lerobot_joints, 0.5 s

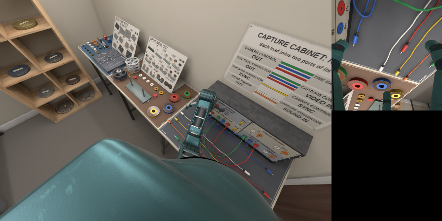R joints -21 25 102 -12 -92 -150, 517 169 967, -5 15 -99, -98 17 7, 148, tips 0 -84 153, 73 42 152, -73 42 152. Torso joints 732. Base. Camera 81 48 1614, 40 37 -84, 68 -73 0
{"j1.pos": -21.1, "j2.pos": 24.8, "j3.pos": 101.9, "j4.pos": -12.0, "j5.pos": -91.9, "j6.pos": -150.0, "grip.pos": 100, "thumb_x.pos": 0.0, "thumb_y.pos": -84.1, "thumb_z.pos": 152.7, "index_x.pos": 72.8, "index_y.pos": 42.0, "index_z.pos": 152.1, "middle_x.pos": -72.8, "middle_y.pos": 42.0, "middle_z.pos": 152.0, "t1.pos": 732.1, "forward.pos": 0.0, "left.pos": 0.0, "turn_left.pos": 0.0}

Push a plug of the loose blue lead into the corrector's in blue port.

{"j1.pos": -23.7, "j2.pos": 28.5, "j3.pos": 94.9, "j4.pos": -14.9, "j5.pos": -92.3, "j6.pos": -157.2, "grip.pos": 100, "thumb_x.pos": 0.0, "thumb_y.pos": -84.9, "thumb_z.pos": 152.8, "index_x.pos": 72.6, "index_y.pos": 41.8, "index_z.pos": 152.1, "middle_x.pos": -72.8, "middle_y.pos": 41.9, "middle_z.pos": 152.1, "t1.pos": 732.1, "forward.pos": 0.1, "left.pos": 0.0, "turn_left.pos": 0.0}
